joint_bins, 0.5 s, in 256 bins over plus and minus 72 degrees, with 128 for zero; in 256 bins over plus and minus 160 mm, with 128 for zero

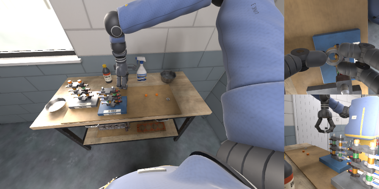R joints 120 25 -112 116 -71 21 21, 661 -43 225, 0 0 -100, -93 38 0, 16, tips 0 -19 157, 15 19 159, -15 20 159. Torso joints 699. Base. Head -15 45. Camera 135 -26 656, 67 -18 -72, -26 -97 0

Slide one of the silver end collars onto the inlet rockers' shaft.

129 108 133 114 130 135 120 1 128 128 128 128 128 128 128 128 128 127 128 128 128 128 128
